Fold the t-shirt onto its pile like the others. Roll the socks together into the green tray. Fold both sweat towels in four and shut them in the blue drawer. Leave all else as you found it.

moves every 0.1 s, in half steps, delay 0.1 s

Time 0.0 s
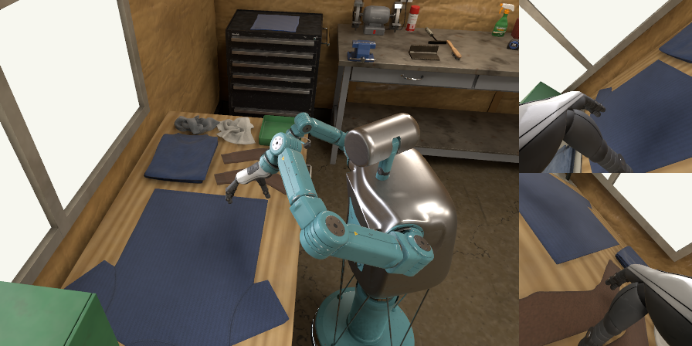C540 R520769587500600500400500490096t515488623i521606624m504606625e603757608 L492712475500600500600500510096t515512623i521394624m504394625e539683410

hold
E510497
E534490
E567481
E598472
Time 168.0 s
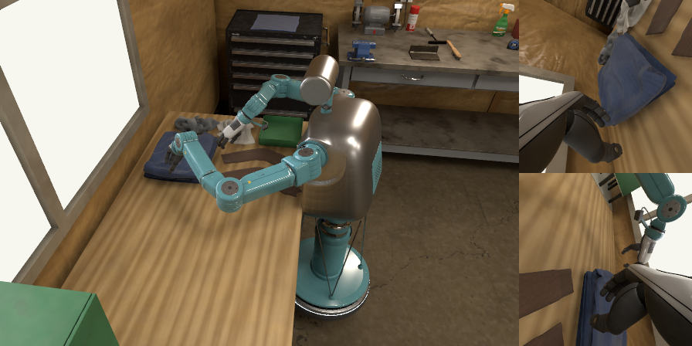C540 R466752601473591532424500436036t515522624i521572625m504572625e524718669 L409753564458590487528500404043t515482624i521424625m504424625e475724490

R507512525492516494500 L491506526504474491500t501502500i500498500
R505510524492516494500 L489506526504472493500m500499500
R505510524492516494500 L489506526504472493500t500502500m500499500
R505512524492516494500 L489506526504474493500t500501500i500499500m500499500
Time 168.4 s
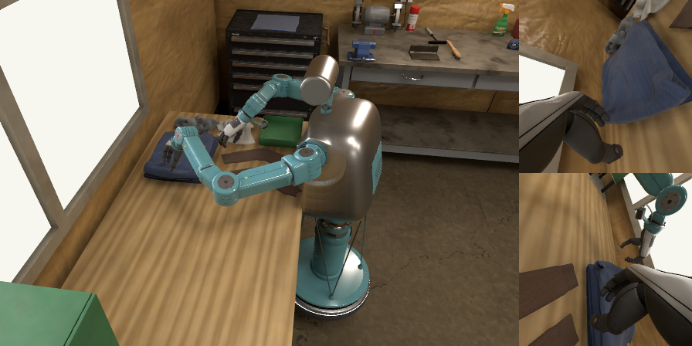C540 R468755607481594529416500445036t515522624i521572625m504572625e526719673 L408755569467593482547499412047t515484624i521422625m504422625e472724498

R504514522492516494500 L488506524505474494500t500501500i500499500m500498500
R504512520490514495500 L486506525507474494500t500501500i500499500
R501512518491514496500 L486506525507472494500t500502500i500498500m500498500
R501512518491516496500 L487506527508470493500
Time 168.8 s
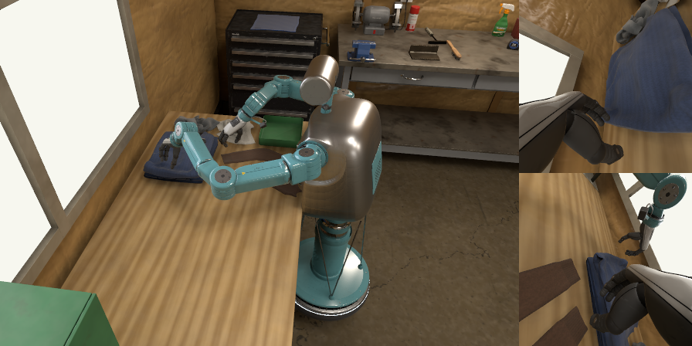C540 R469757611488596524411501455036t515522624i521572625m504572625e528722676 L405756575476595480563500422050t515485624i521421625m504420625e469725506

R501512518488516495500 L486506529508470493500t500502500i500498500m500499500
R499512519488518495500 L482506530511468495500m500499500
R499514519489518497500 L480506531513466494500t500502500i500498500m500498500
R499514519489518497500 L480508531513466494500e495494547
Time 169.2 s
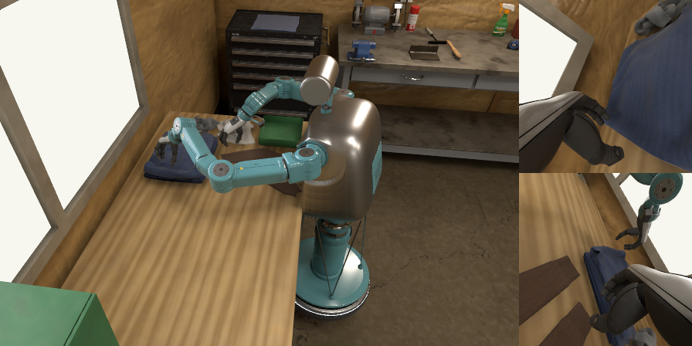C540 R469760615494598518406500466036t515522624i521572625m504572625e530725678 L402758581485597482579501438053t515487624i521419625m504419625e467725515

R499514517487516498500t500499500 L480506531515466494500t500502500i500498500m500498500
R499514517487516498500 L479506529515468494500
R496514516489516497500 L479510527513468494500t500502500
R496514516491514496500 L478510525513470494500i500499500m500499500
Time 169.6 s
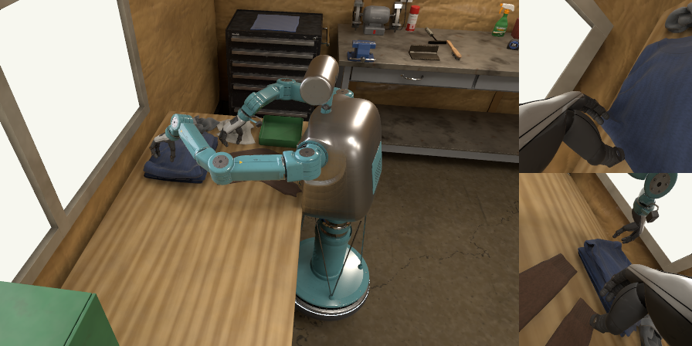C540 R469763618498600509403500477036t515521624i521572625m504572625e532728681 L399759587494599489592501460057t515489624i521417625m504417625e467724525

R498516513491512496500i500501500m500501500 L480510525511474495500m500499500
R498516513491510498500 L481512520510478497500
R497518511494510500500 L484514517508482498500
R496518509496506499500 L486516510506488498500
